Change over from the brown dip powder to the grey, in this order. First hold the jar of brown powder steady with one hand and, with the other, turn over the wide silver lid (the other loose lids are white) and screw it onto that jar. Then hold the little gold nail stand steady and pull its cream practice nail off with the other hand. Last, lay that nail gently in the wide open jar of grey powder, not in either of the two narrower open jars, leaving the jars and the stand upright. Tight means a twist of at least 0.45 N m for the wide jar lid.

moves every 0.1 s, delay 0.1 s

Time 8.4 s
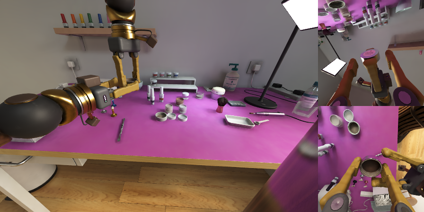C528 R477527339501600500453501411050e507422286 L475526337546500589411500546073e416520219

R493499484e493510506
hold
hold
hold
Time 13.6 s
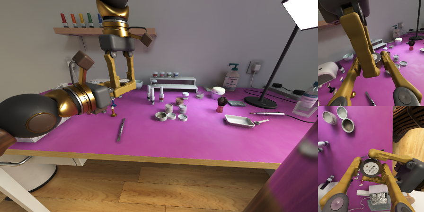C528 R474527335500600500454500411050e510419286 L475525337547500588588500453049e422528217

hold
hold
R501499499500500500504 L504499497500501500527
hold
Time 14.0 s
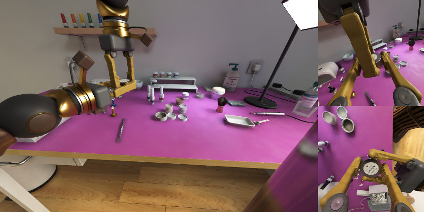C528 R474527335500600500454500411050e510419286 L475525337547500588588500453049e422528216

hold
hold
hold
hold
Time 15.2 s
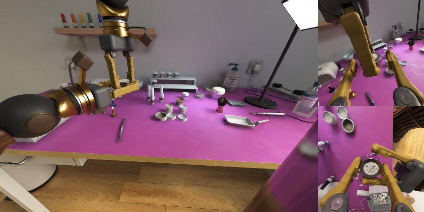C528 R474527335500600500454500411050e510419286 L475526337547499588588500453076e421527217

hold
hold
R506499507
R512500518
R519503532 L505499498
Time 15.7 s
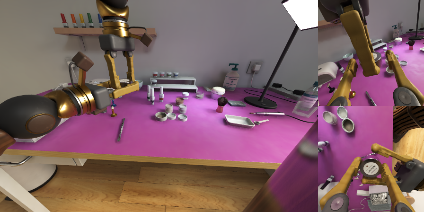C528 R474527336500600500454500411050e511419288 L475526337547499588588500453076e421527217

R524510542
R526524544
R526539542
R522552533
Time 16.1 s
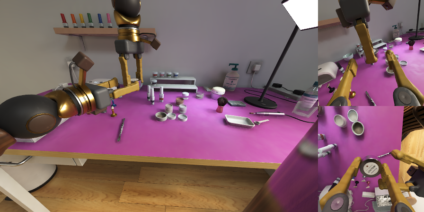C528 R481531349500600499454499411050e514425300 L475526337547500588588500453076e421527217

R517559525
R512560514
R507557507
R504550502
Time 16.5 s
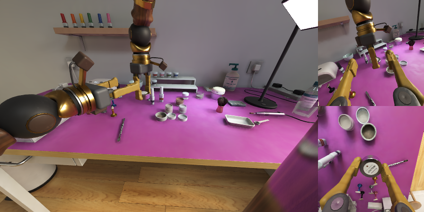C528 R486548357500600499454499411050e514435309 L475526337547500588588500453076e421527217

R502544499
R501536498e487543511
R501529498
R501521498
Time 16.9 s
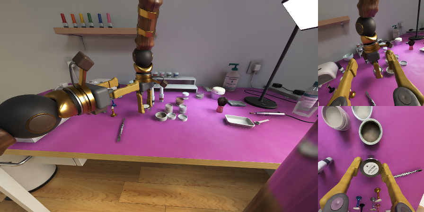C528 R487565358500600499454500411050e511449315 L475526337547500588588500453076e421527217

R501515499
hold
hold
hold
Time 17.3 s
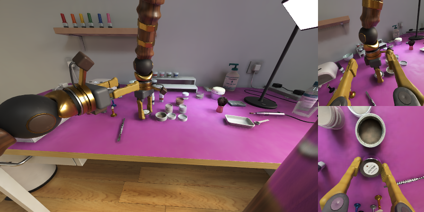C528 R487570358500600500454500411050e510452316 L475526337547500588588500453076e421527217

hold
R502499498500501500518
hold
hold
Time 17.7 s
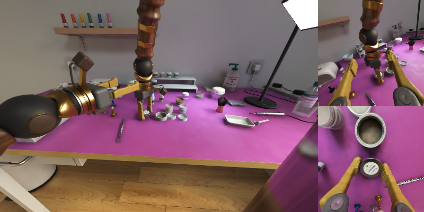C528 R487570358500600500454500411065e510452316 L475526337547500588588500453076e421527217

hold
R501497499
R501489499
R501478499
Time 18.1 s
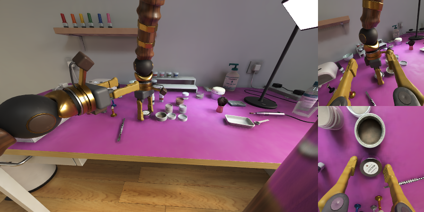C528 R487569358500600500454500411068e510451315 L475526337547500588588500453076e421527217

R502463499
R503452500500500500503
R511445505
R521446512500500500500
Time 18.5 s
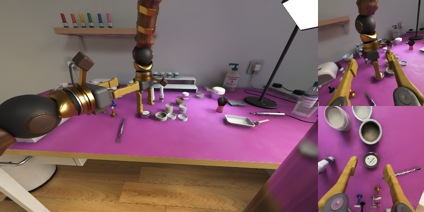C528 R487558358500600500454500411071e511444313 L475526337547499588588500453076e421527217

R536460522
R549477531
R556490536
R559497539
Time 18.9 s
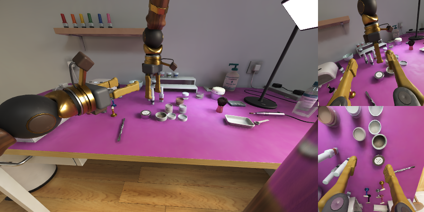C528 R500546367500600500454499411071e523435315 L475526337547499588588500453076e421527217

R559498538
R557499536
R553500533e521529524
R548501530
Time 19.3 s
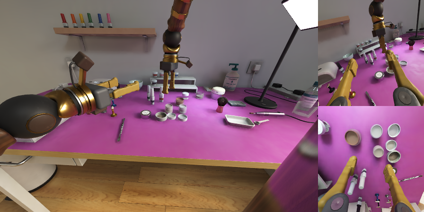C528 R518546380499600499454499411071e535438323 L475526337547500588588500453076e421527217

R541505525
R534509520
R524515513
R515518507
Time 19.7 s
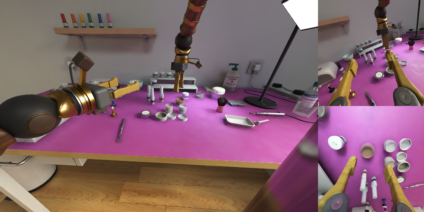C528 R530549388500600499454499411071e542444327 L475526337547500588588500453076e421527217

R507516503
R504513500
hold
R502503498
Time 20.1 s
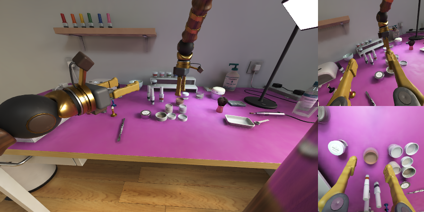C528 R532554389500600499454499411071e543448329 L475526337547500588588500453076e421527217

hold
hold
hold
R501508498
R502517498
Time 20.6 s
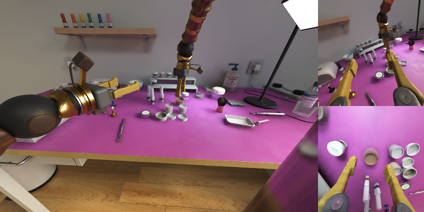C528 R532554389500600500454500411071e542448329 L475526337547500588588500453076e421527217

R502527498
R502531498
R502529498501500500500
R502525498
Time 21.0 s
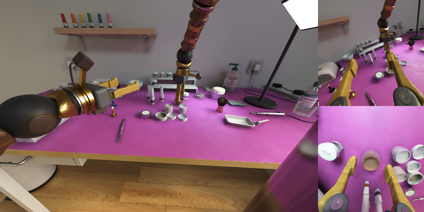C528 R532563389500600499454499411071e542453331 L475526337547500588588500453076e421527217

R502518498
R502512498
R502506498
R502502498
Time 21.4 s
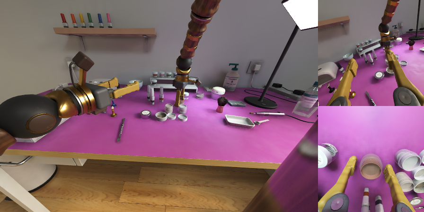C528 R532569389500600500454500411071e542459332 L475526337547500588588500453076e421527217

hold
hold
R501498498500500500476
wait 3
R502499498
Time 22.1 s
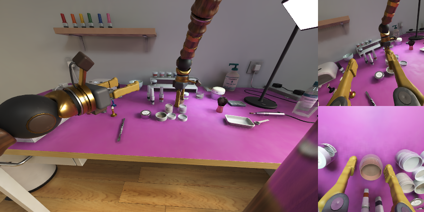C528 R532570389500600500454500411071e542460333 L475526337547500588588500453076e421527217

hold
hold
hold
R502497498
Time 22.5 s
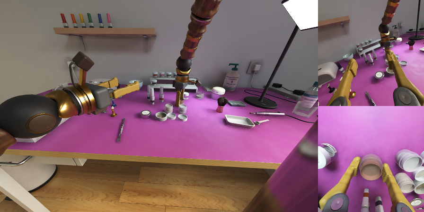C528 R532570389500600500454500411053e542460333 L475526337547499588588500453076e421527217

R502489498
R502477498
R501461498
R500449497
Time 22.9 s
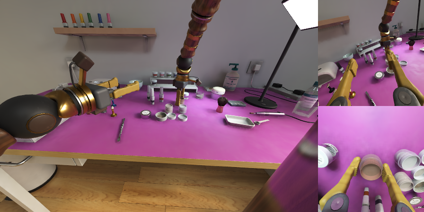C528 R532566389500600500454500411053e542455331 L475526337547500588588500453076e421527217

R496440494
R489437489
R476445478
R463457468
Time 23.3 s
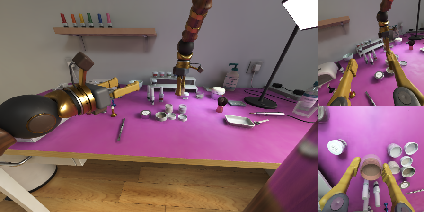C528 R529547387499600500454500411053e542440325 L475526337547499588588500453076e421527217

R453469460e459481476
R448476457
R447479456
R447480455
